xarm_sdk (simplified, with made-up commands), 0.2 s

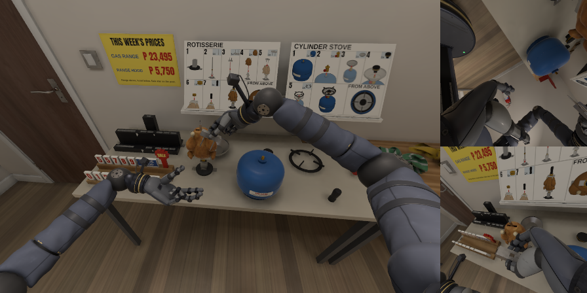R 596 -67 323, -6 74 -67, 95 -17 -28, 17, tips 15 30 124, 23 62 126, 6 63 125, -10 43 56, -22 42 51. L 473 21 239, -16 -88 45, 24 41 88, 95, tips 15 8 124, 24 -102 125, 6 -102 125, -10 -40 66, -21 -39 60. Base. Head -10 41. Camera 134 -15 669, 74 -13 -66, -17 -98 0
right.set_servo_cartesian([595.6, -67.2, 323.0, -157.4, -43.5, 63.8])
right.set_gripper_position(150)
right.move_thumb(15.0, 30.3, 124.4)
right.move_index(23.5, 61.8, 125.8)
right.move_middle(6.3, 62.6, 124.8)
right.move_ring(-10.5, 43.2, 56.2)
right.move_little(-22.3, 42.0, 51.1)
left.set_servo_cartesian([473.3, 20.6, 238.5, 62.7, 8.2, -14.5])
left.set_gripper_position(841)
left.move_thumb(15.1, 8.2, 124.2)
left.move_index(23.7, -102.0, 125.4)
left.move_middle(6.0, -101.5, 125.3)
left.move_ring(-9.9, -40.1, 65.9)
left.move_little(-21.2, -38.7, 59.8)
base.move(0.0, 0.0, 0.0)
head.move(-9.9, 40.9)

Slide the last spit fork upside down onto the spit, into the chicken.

right.set_servo_cartesian([637.4, -55.9, 343.0, -165.7, -36.3, 68.7])
right.set_gripper_position(17)
right.move_thumb(17.6, 48.4, 119.1)
right.move_index(21.9, 51.6, 122.6)
right.move_middle(6.0, 54.3, 121.8)
right.move_ring(-10.8, 42.6, 55.6)
right.move_little(-21.6, 41.2, 50.7)
left.set_servo_cartesian([508.6, 47.0, 264.4, 62.7, 2.7, -15.5])
left.set_gripper_position(840)
left.move_thumb(15.2, 8.1, 124.5)
left.move_index(23.6, -101.9, 125.4)
left.move_middle(6.0, -101.7, 125.3)
left.move_ring(-9.9, -40.0, 65.6)
left.move_little(-20.9, -38.6, 59.8)
